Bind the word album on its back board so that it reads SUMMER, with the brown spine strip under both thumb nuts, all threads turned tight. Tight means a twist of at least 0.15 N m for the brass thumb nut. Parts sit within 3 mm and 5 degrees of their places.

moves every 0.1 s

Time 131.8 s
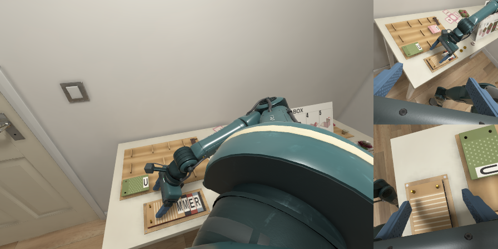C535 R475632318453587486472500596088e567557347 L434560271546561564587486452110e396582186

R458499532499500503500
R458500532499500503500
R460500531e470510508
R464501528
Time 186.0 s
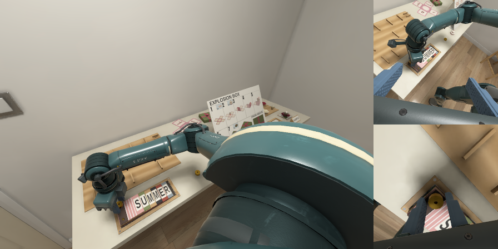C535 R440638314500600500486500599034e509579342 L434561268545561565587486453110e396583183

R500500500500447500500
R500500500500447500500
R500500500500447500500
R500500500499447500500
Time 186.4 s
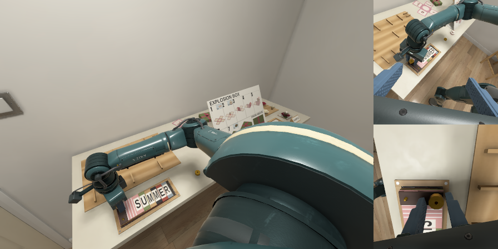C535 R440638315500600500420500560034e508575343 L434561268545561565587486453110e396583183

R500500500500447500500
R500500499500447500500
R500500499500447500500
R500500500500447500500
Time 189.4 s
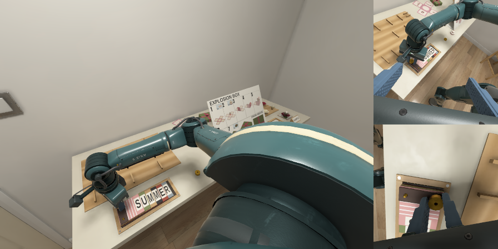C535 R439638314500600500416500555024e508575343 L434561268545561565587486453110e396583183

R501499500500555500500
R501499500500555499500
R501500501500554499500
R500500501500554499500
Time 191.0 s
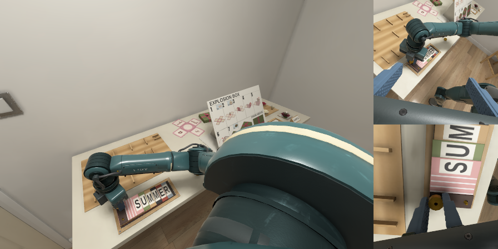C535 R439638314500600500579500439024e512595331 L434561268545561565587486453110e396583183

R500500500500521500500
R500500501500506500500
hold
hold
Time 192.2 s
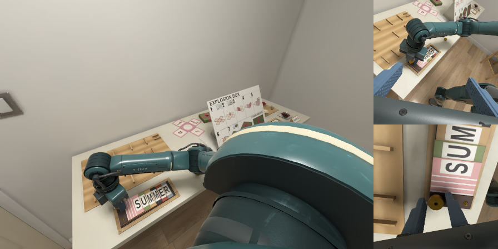C535 R440638314500600500581500441034e512593332 L434561268545561565587486453110e396583183

R500500500500445500500
R500500499500445500500
R500500499500445500500
R500500500500445500500
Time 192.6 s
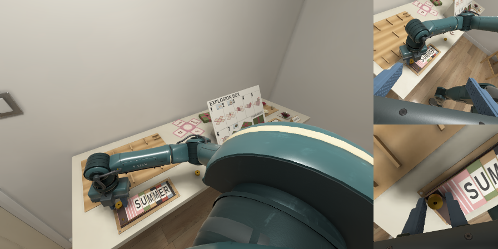C535 R440638314501600500596499528034e511587337 L434561268545561565587486453110e396583183

R500499500500445500500
R500500500500445500500
R500500500499446500500
R500500500499446500500
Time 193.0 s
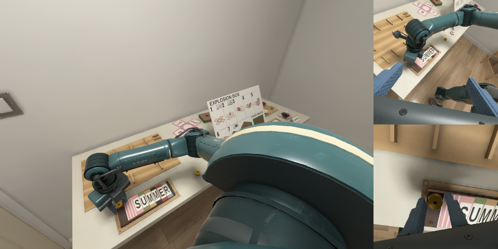C535 R440638314501600500547500588034e510582340 L434561268545561565587486453110e396583183

R500500500500445501500
R500500499500445501500
R500500499500445500500
R500500500500445500500
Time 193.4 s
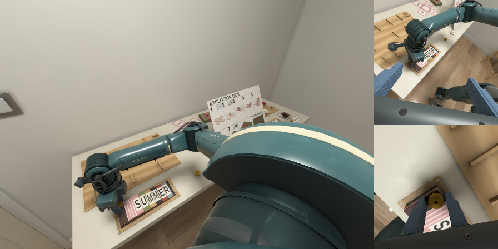C535 R439638314500600500468500595034e509577342 L434561268545561565587486453110e396583183

R500500500500445500500
R500500500500445500500
R500500500500445500500
R500500500499445500500
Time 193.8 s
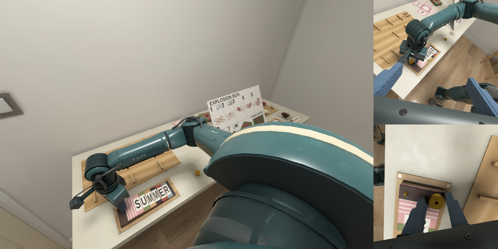C535 R439638314500600500409500542034e508573344 L434561268545561565587486453110e396583183

R500500500499453500500
R500500500500467500500
R500500500500482500500
R500500499500493500500
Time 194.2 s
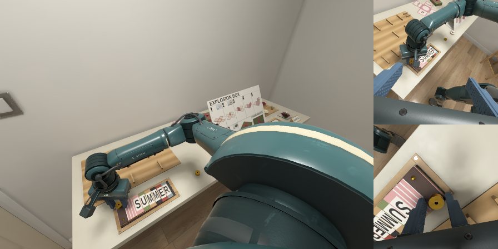C535 R439638314500600500400500492034e507571345 L434561268545561565587486453110e396583183

hold
R500500500500500500500
R500500500500500500478
hold
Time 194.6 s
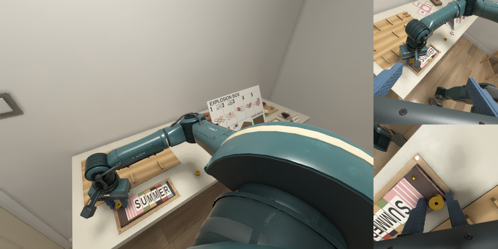C535 R439638314500600500400500490030e507571345 L434561268545561565587486453110e396583183

hold
hold
hold
hold
R500500500500512500500
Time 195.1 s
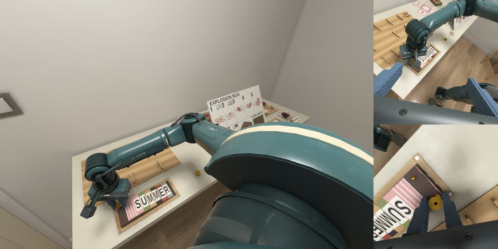C535 R439638314500600500400500492024e507571345 L434561268545561565587486453110e396583183

R500500500500533500500
R500500500500548500500
R500500500500553500500
R500500500500554500500
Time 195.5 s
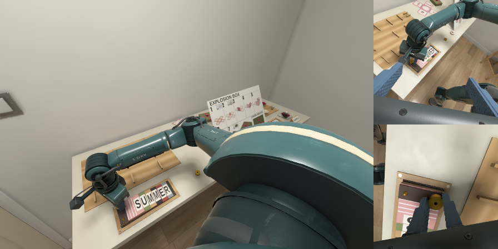C535 R439638314500600500418500557024e508574344 L434561268545561565587486453110e396583183

R500500500500554499500
R500500500500554499500
R500500500500554500500
R500500500500554500500
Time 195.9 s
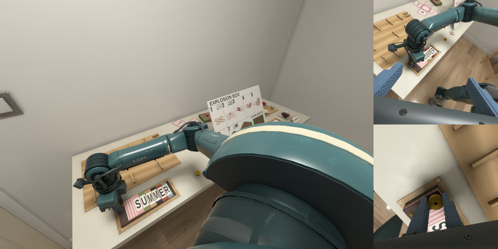C535 R439639314500600500483500599024e509578342 L434561268545561565587486453110e396583183

R500499500500554500500
R500499500500554500500
R500499501500554500500
R500500500500554500500
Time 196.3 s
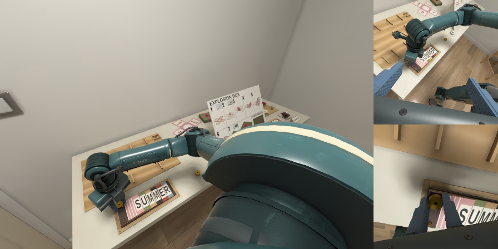C535 R439638315500600500559500581024e510582340 L434561268545561565587486453110e396583183

R500500500500554500500
R500500500500554500500
R500499501500554500500
R500499500500554500500
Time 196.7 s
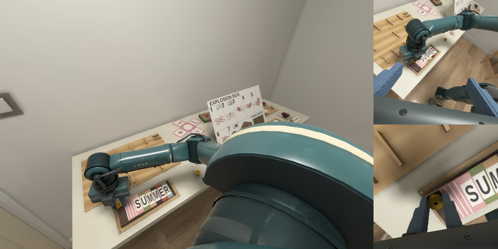C535 R440638315500600500599500515024e511587337 L434561268545561565587486453110e396583183

R500500500500554500500
R500500500500554500500e501516488
R500500500500554500500
R500499500500548500500
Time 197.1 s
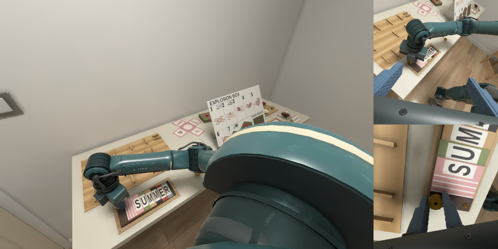C535 R440638314500600500585500448024e512593332 L434561268545561565587486453110e396583183

R500499500499538500500
R500499501500524500500
R500500501500511500500
hold
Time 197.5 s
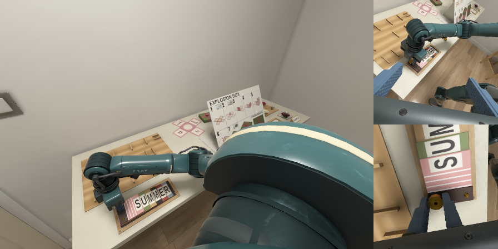C535 R440638314500600500559500419024e512596330 L434561268545561565587486453110e396583183

hold
R500500501500500500510
hold
hold
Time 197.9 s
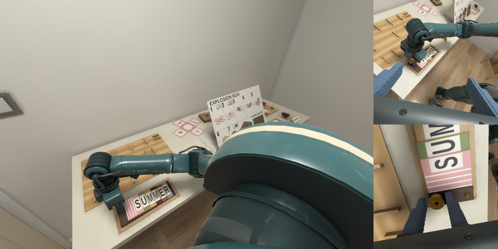C535 R440638315500600500559500419034e512596330 L434561268545561565587486453110e396583183

hold
R500500499500496500500
R500500499500479500500
R500500500500462500500
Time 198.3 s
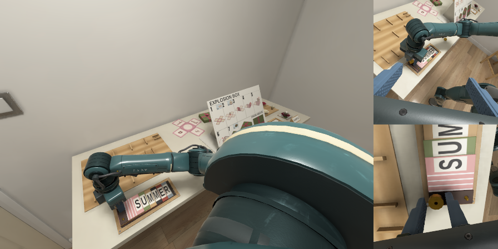C535 R440638314500600500574500433034e512595331 L434561268545561565587486453110e396583183

R500500500500453500500
R500500499500451500500
R500500500500451500500
R500500500500451501500
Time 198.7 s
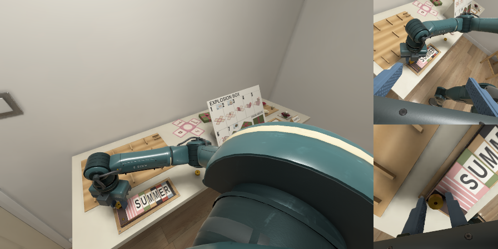C535 R439638315501600500600499498034e511590335 L434561268545561565587486453110e396583183

R500500500500451500500
R500500499500453500500
R499499499500465500500
R500500500500477500500
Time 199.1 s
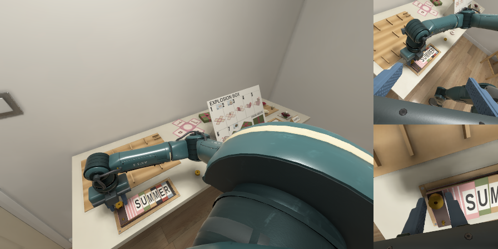C535 R439638314500600500586500551034e510585338 L434561268545561565587486453110e396583183

R500500500500489500500
hold
hold
R500500500500500500478
hold
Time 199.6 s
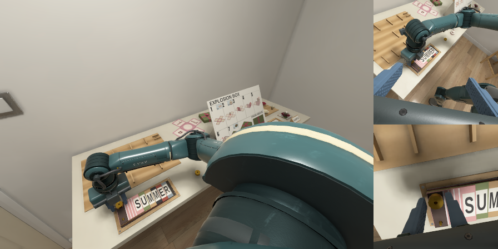C535 R439638314500600500580499560029e510585339 L434561268545561565587486453110e396583183

hold
hold
R500500500500503500500
R500500500500517500500
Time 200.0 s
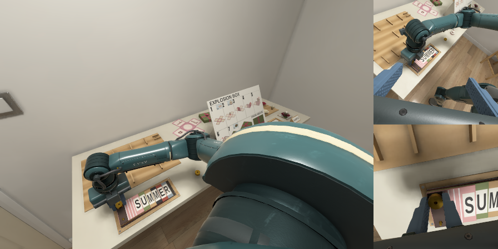C535 R439638314501600500581499559024e510585338 L434561268545561565587486453110e396583183

R500500500500529500500
R500500500500523500500
hold
hold
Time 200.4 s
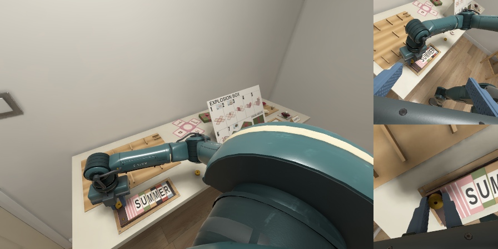C535 R439638314500600500594499534024e511586337 L434561268545561565587486453110e396583183

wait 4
R501501500
hold
hold
R501501500500517500500
R500501500500531500500
R500501501500524500500
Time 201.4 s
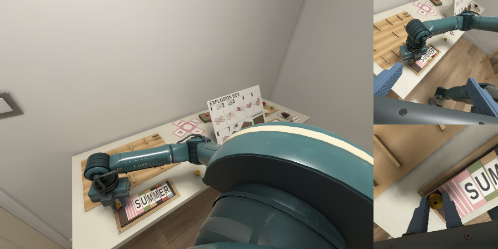C535 R440638314500600500599500512024e511588336 L434561268545561565587486453110e396583183

R500501501500510500500
hold
hold
R501501501500510500500
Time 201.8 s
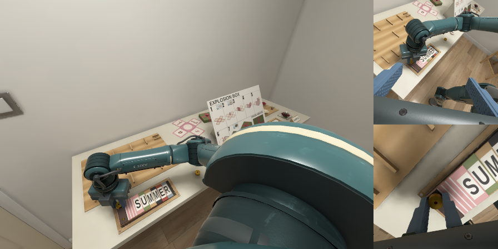C535 R440637317500600500600500503024e512587337 L433559271546561564586486451110e394581186

R501501501500518500500
R501501500500514500500
R501501500500506500500
hold
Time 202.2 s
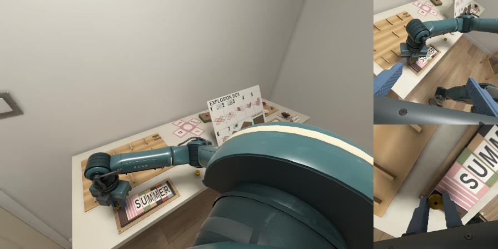C535 R440638314500600500599500488024e512590335 L434561268545561565587486453110e396583183

hold
R500500500500500499512
hold
R500500500
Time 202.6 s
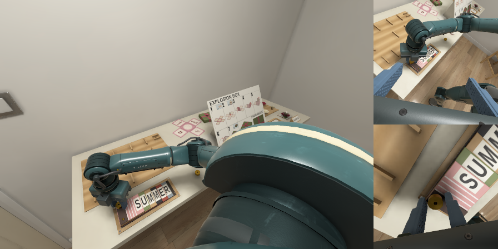C535 R440638314501600500599499487036e511590335 L434561268545561565587486453110e396583183

hold
R500497500
R500491500
R503484502500497500504
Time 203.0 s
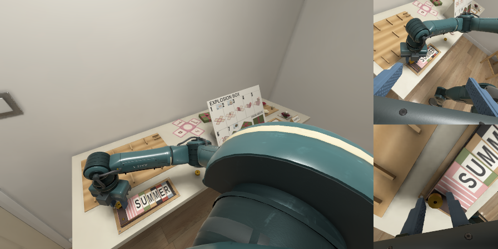C535 R440638314501600500599499487036e511589335 L434561268545561565587486453110e396583183

R508479504500491500500
R517482509500482500505
R529491515500472500500
R538497521500466500500
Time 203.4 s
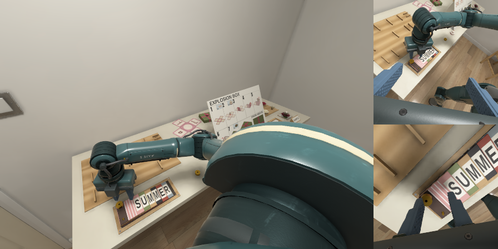C535 R445630317500600500600500506042e518584341 L434561268545561565587486453110e396583183

R542500522500464500500
R542500522500463500503
R542501522500462500500
R542500522500462500500
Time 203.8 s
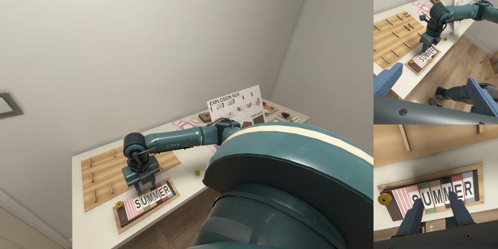C535 R465630328500600500579500562045e538576347 L434561268545561565587486453110e396583183

R542500522500463499500
R542500522500463499500
R542501523500462500500
R542500523500462500504
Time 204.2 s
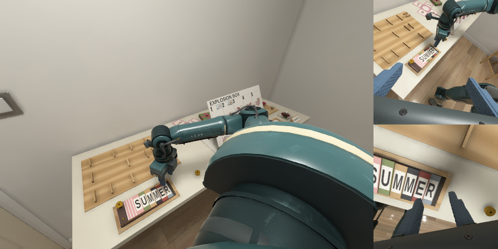C535 R483630338500600500534500594045e557564347 L434561268545561565587486453110e396583183

R542500522500463499500
R541501522500463500504
R542502522500462500500
R540504521500463500500
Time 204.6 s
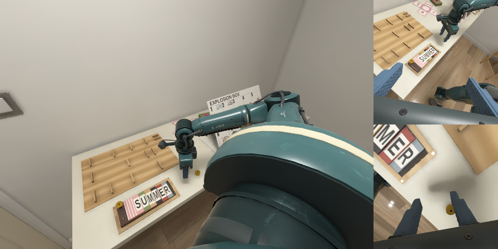C535 R501630348500600500480500598050e572550343 L434561268545561565587486453110e396583183

R536509520500466500500
R528512516500474500500
R519511510500486499500
R510506505500495499500
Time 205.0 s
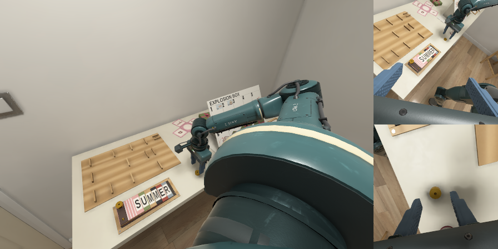C535 R514634355500600500446500584050e577542339 L434561268545561565587486453110e396583183

R504503502
hold
hold
hold
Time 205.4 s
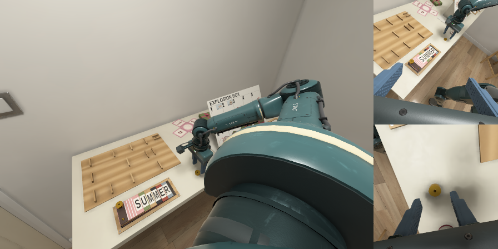C535 R515635355501600500445500584050e577542339 L434561268545561565587486453110e396583183

R498506499500497501495
R497513498499495501488
R497520498
R498521499500499500496
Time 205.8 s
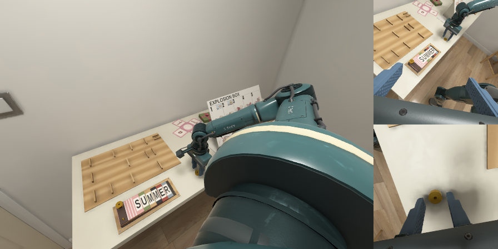C535 R514641355500600499441500581036e576545340 L434561268545561565587486453110e396583183

R499515499
R500507500500500500481
R500502500
hold
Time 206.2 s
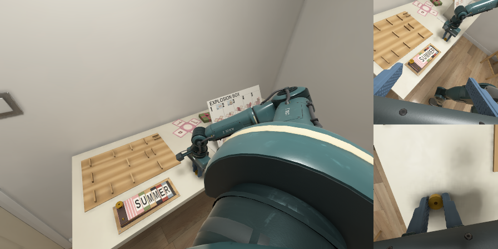C535 R514644354500600499441500581024e575547341 L434561268545561565587486453110e396583183

hold
R500499500
R500493500
R500486500501499500490
R497478497501492500500
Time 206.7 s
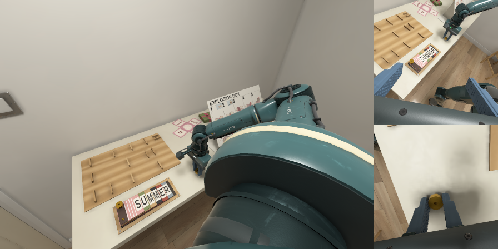C535 R514640354500600500440500580024e576546341 L434561268545561565587486453110e396583183

R492474494500483500500
R481478487500473500500
R471486480500466500500
R465494475500462500500
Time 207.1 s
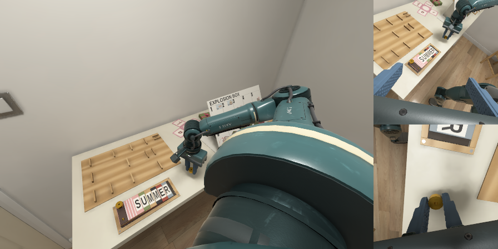C535 R505631349500600500413500549024e575545342 L433559271546561564586486451110e394581186

R463498474500461500500
R463500474500461500500
R462500474500461500500e467528511
R462499474500462500500e464525510
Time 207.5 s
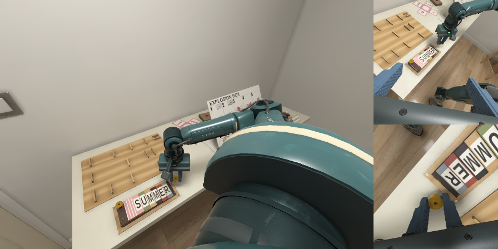C535 R488632336500600500400500491024e562560346 L434561268545561565587486453110e396583183

R462499474500462501500e462525507
R463501474500461500500
R463500474501461500500
R462500474500461501500
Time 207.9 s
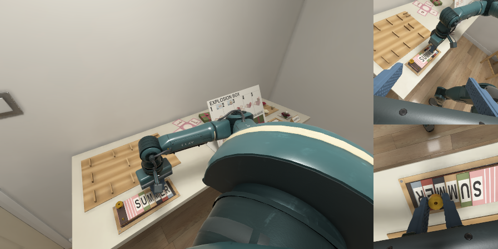C535 R474632326500600500417500444024e545570348 L434561268545561565587486453110e396583183

R462500474500462501500
R462500473500461500500
R462500474500461500500
R462500474500462500500
